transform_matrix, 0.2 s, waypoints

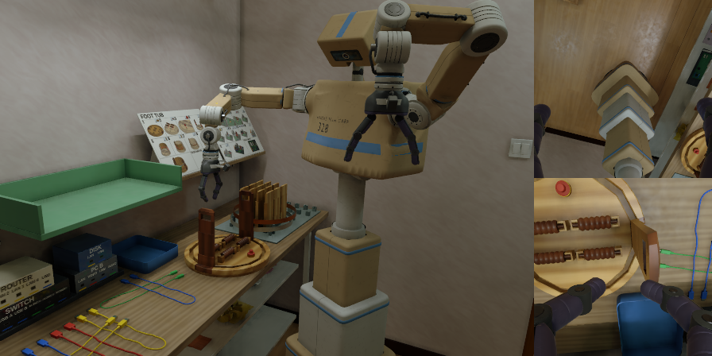R 421 -319 292, 3 2 -100, 92 39 3, 30, tips 0 -24 146, 0 23 146. L 336 403 560, 0 0 -100, 77 -64 0, 126, tips 0 75 146, 0 -74 147. Base. Camera 1030 982 716, -54 -81 -24, -84 55 2
right matrix: -0.392 0.920 0.028 0.421 0.920 0.391 0.020 -0.319 0.007 0.034 -0.999 0.292; gripper: 0.030; thumb: 0.000 -0.024 0.146; index: 0.000 0.023 0.146
left matrix: 0.643 0.766 0.000 0.336 0.766 -0.643 -0.003 0.403 -0.002 0.002 -1.000 0.560; gripper: 0.126; thumb: 0.000 0.075 0.146; index: 0.000 -0.074 0.147
base: 0.000 0.000 0.000

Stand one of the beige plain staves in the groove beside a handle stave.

right matrix: -0.209 0.978 0.022 0.374 0.978 0.208 0.015 -0.361 0.010 0.024 -1.000 0.294
left matrix: 0.643 0.766 0.001 0.335 0.766 -0.643 -0.001 0.401 0.000 0.002 -1.000 0.561
